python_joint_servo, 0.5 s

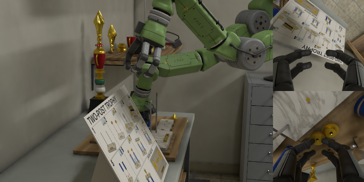R joints -34 35 9 40 132 95 138, 598 51 817, 26 -21 -94, 64 77 0, 15, tips 18 -16 147, 18 15 146, -18 16 146, -18 -16 147. L joints 33 -4 67 71 127 141 33, 506 467 1092, 36 20 -91, -50 87 -1, 33, tips 19 25 131, 18 -25 131, -18 -24 130, -18 24 130. Torso joints 765. Base. Camera 282 1584 1270, 19 -96 -19, -98 -19 0
right.servo_j([-0.589, 0.616, 0.158, 0.704, 2.308, 1.655, 2.405])
right.gripper.move(0.015)
right.move_thumb(0.018, -0.016, 0.147)
right.move_index(0.018, 0.015, 0.146)
right.move_middle(-0.018, 0.016, 0.146)
right.move_ring(-0.018, -0.016, 0.147)
left.servo_j([0.578, -0.077, 1.170, 1.241, 2.211, 2.468, 0.571])
left.gripper.move(0.033)
left.move_thumb(0.019, 0.025, 0.131)
left.move_index(0.018, -0.025, 0.131)
left.move_middle(-0.018, -0.024, 0.130)
left.move_ring(-0.018, 0.024, 0.130)
torso.move(0.765)
base.move(0.000, 0.000, 0.000)

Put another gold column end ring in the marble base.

right.servo_j([-0.560, 0.625, 0.147, 0.694, 2.321, 1.630, 2.391])
right.gripper.move(0.016)
right.move_index(0.018, 0.016, 0.147)
right.move_middle(-0.018, 0.016, 0.147)
left.servo_j([0.576, -0.074, 1.169, 1.239, 2.210, 2.467, 0.573])
left.move_index(0.018, -0.024, 0.131)
left.move_middle(-0.018, -0.025, 0.130)
left.move_ring(-0.018, 0.025, 0.130)
